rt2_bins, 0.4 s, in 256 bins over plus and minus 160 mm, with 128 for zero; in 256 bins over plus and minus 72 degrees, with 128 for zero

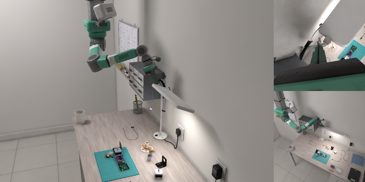R 598 255 452, 31 34 -89, 74 -67 0, 2. Base. Camera 2054 -397 1008, -88 31 -36, 33 94 0

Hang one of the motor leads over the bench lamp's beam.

0 128 128 125 128 128 128 244 128 128 128
